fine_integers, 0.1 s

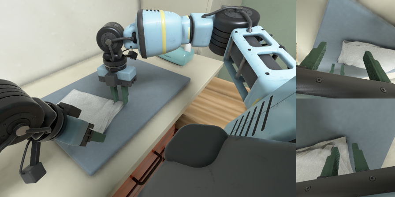R 508 -343 946, -5 5 -100, -95 -31 4, 26. L 455 -174 971, 16 -50 -85, 95 30 0, 75. Head -52 40. Camera 174 -67 1300, 47 -61 -64, -79 -61 0
50798,-34304,94579,-25345,18443,1092,2644,45520,-17361,97111,15790,21419,-4416,7523,-9122,6928

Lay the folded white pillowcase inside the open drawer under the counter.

50533,-35061,94681,-24791,18510,-95,2644,43614,-15277,98081,16406,20515,-5003,8043,-9121,6930
